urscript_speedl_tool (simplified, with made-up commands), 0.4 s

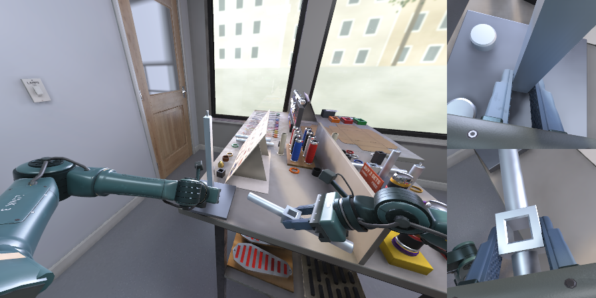R 185 353 279, -59 67 45, 62 1 79, 40. L -51 417 440, 19 69 70, 96 0 -27, 20. Base. Head 19 27. Camera 451, 0 45 89, 100 0 0

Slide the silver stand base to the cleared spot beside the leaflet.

right: speedl(in_tool([-0.003, 0.088, 0.175, -0.68, 0.01, 0.62]), a=5)
right: rq_move(255)
left: speedl(in_tool([0.000, 0.000, 0.000, 0.00, 0.00, 0.00]), a=5)
left: rq_move(255)
set_base([0.000, 0.000, 0.000])
set_head([0.00, 0.00])
